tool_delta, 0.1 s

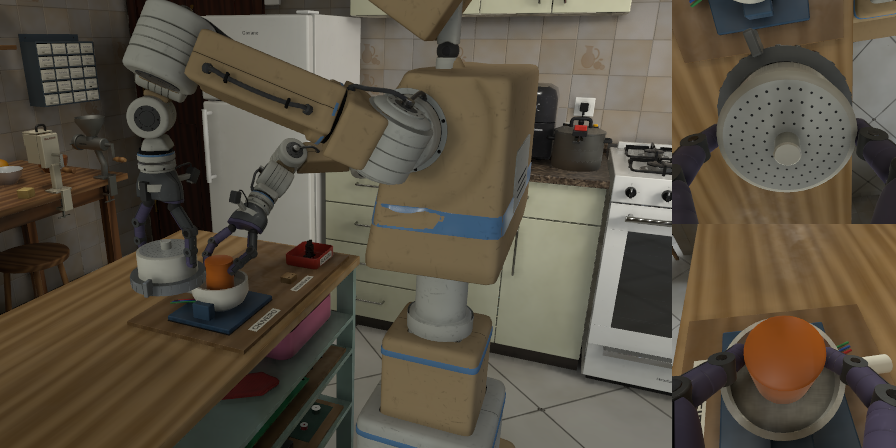R -239 450 1071, -43 62 -66, -83 0 55, 53, tips 0 -35 146, 0 35 146. L -293 356 898, 0 100 0, 87 0 -49, 94, tips 0 58 146, 0 -53 147. Base. Camera 562, 0 32 95, 100 0 0

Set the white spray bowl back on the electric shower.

R502500497500500500506t500496500i500504500 L500500500500500500485t500486501i500523499 B500500500
